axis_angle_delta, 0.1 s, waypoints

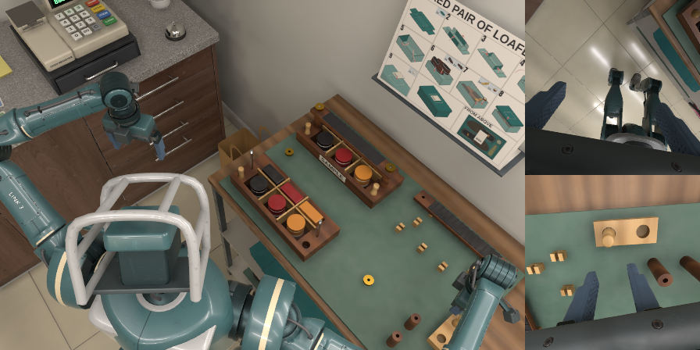R 268 -639 141, 0 1 -100, -90 43 0, 36. L 356 216 344, 0 0 -100, 0 -100 0, 110. Base. Camera -206 -276 1254, 53 16 -83, 28 -96 0

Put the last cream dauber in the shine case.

right position: -1.2 -3.1 -0.4; rotation: -0.41 0.16 0.90 0.7
left position: 0.0 0.0 0.0
base: 0.0 0.0 0.0
